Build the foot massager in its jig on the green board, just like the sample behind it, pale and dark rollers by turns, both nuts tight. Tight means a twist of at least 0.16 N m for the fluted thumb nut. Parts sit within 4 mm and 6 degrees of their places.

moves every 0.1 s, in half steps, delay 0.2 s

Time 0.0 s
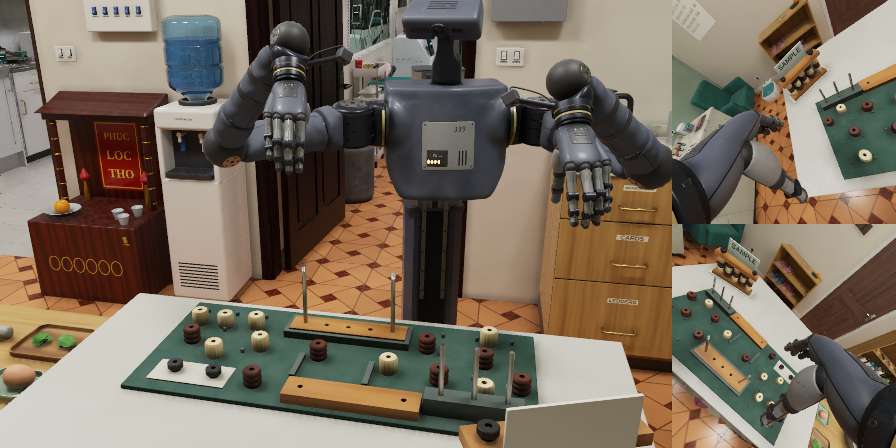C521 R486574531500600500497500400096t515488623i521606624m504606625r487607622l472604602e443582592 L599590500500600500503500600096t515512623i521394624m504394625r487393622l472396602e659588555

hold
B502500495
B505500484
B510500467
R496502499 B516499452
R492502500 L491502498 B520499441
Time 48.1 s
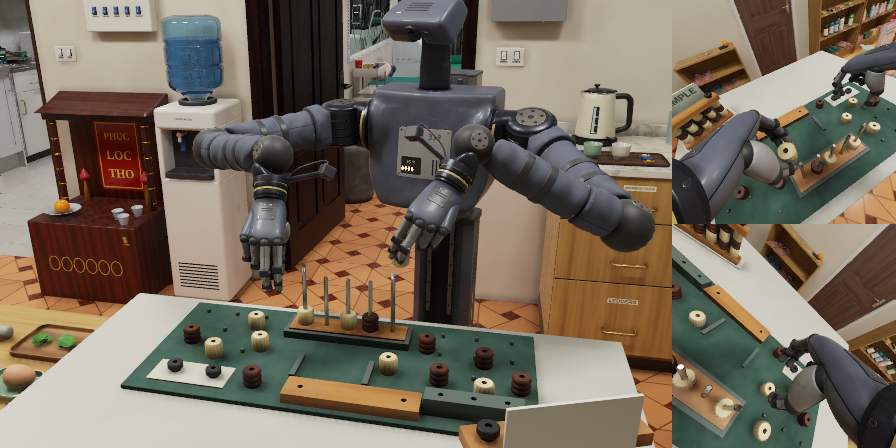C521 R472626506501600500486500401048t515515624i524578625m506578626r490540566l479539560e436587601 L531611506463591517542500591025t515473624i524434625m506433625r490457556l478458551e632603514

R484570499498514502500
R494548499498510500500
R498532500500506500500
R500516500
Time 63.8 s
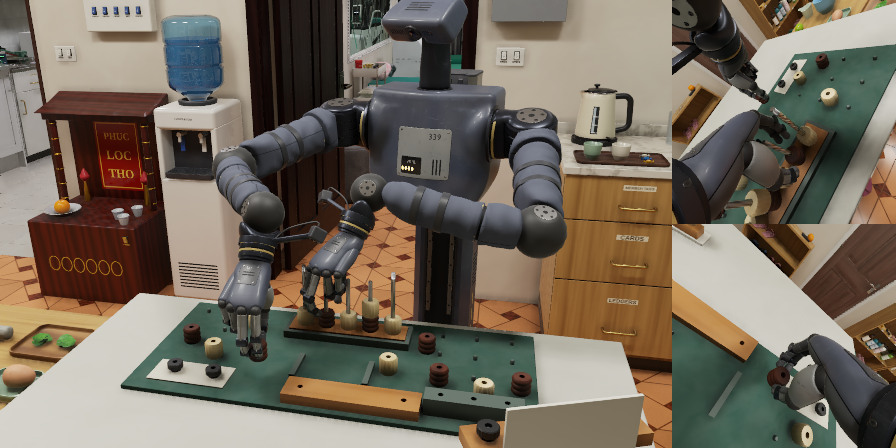C521 R470637485499600500478499402025t515527624i524567626m507567625r490542556l478542551e447591585 L498637518499600500571500571047t515485624i524422625m506422625r490459562l478460556e593604513

R532418563502492500500e471456532 L548426475r500500502
R532418563502492500500 L561434468r500500502
R533418565502492500500 L567442465500500498500r500500502l501500502
R533418567502492500500 L570446462
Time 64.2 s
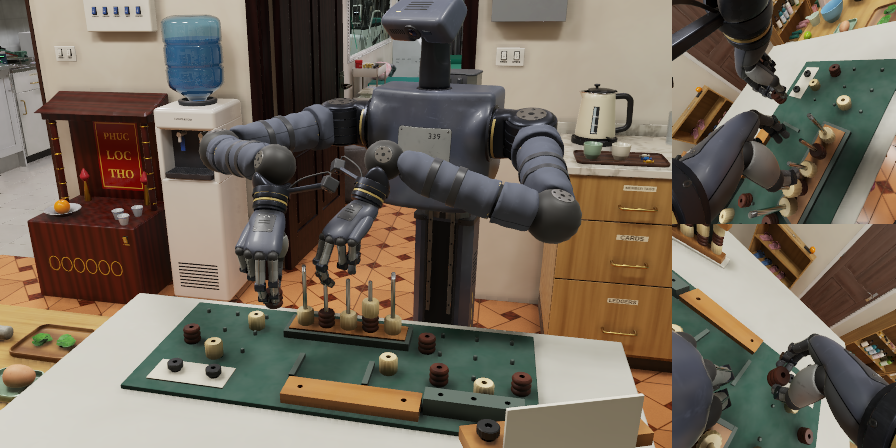C521 R477619499499600500483499401025t515527624i524567626m507567625r490542556l478542551e440583593 L507621513499600500571500571048t515485624i524422625m506422625r490459565l478460558e600596509

R535426569502492500500 L572452462e572474494
R535442569502492500500 L576460459l500501501e575474498
R533462565502492500500 L576468459
R523492548 L570484462
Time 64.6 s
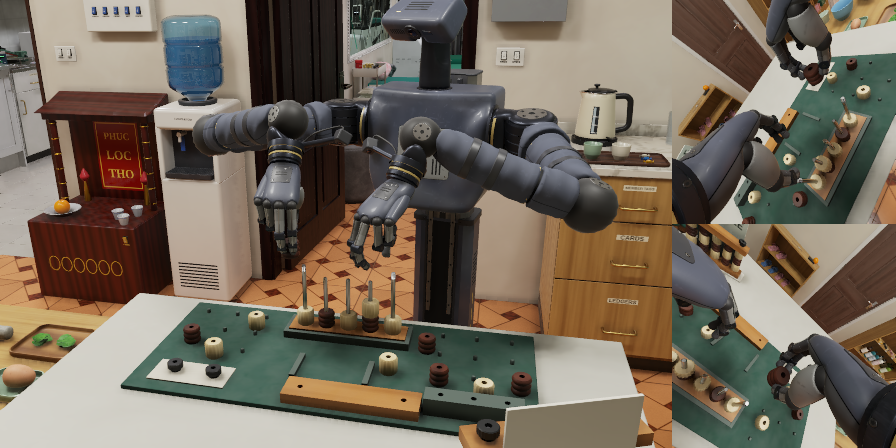C521 R484604514499600500489499401025t515527624i524567626m507567625r490542556l478542551e436576599 L523611505500600499571500571049t515485624i524422625m506422625r490460566l479461559e615590508

R513512526 L557496469
R506520511502498498500 L537512481
R500516502 L518520488
L507514495
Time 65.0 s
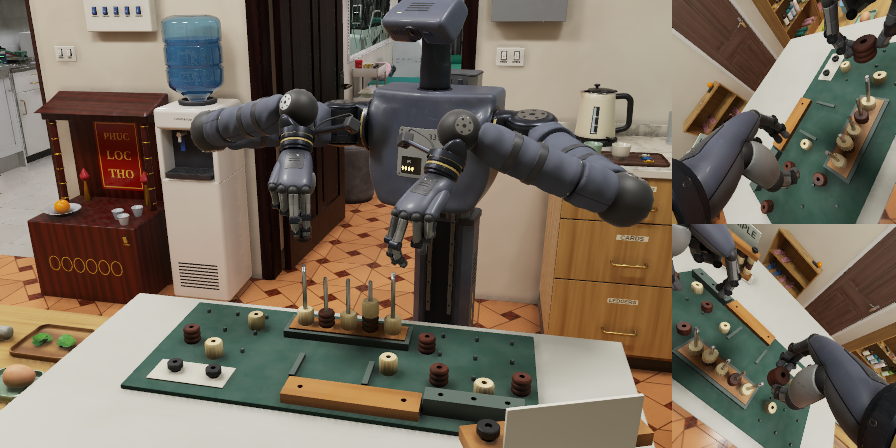C521 R488605521500600500491500400025t515527624i524567626m507567625r490542556l478542551e435577602 L536610499500600500571500571049t515485624i524422625m506422625r490460566l478461560e628591510

L502506500
hold
hold
R500508500 L504510487500504500500
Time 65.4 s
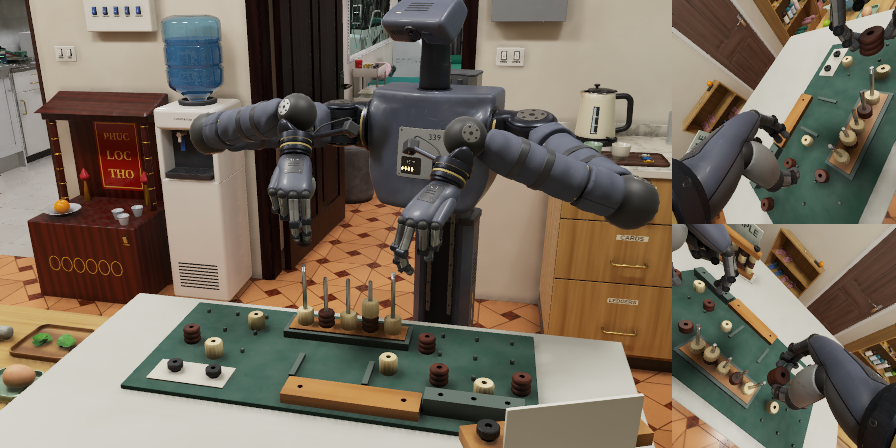C521 R487606521500600500492500400025t515527624i524567626m507567625r490542556l478542551e435577602 L537612498500600500571500571049t515485624i524422625m506422625r490460566l478461560e630592511

R498518500e499500504 L509524472500508500500
R498528500 L513542461500514500500e529516511
R500532498 L514554457500518500500
R500532500 L516564454500520502500
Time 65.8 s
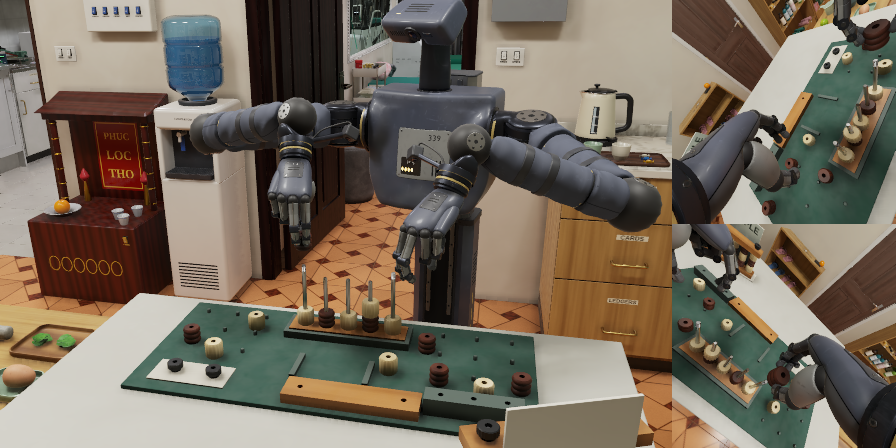C521 R487609521500600500492500400025t515527624i524567626m507567625r490542556l478542551e434578603 L538617493500600500575500566049t515485624i524422625m506422625r490460566l478461560e633594512

R498528500 L516572454500522502500
R498518500 L514570455500522500500
R500512500 L514568455500520500500
R500510500 L513558461498518500500
